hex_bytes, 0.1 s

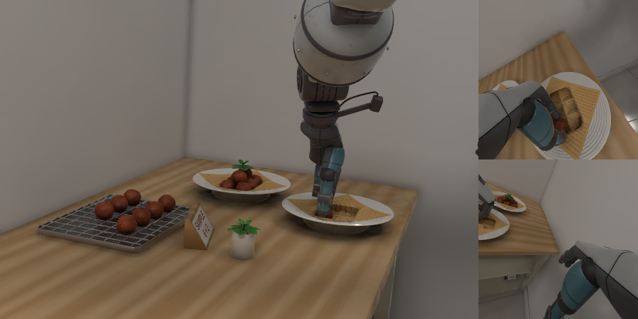R 575 243 1288, 0 100 0, -50 0 86, 119, tips 21 -14 152, 30 130 154, 6 130 155. L 183 346 1182, -6 94 -34, -18 -35 -92, 14, tips 22 -34 153, 23 -81 154, 9 -55 86. Base. Camera 384, 1 22 98, 100 -6 0

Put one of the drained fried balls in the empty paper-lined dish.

8008008008008008000008008008008008008008008008008007FD806800800800E9A800800800800800800800800800800800800
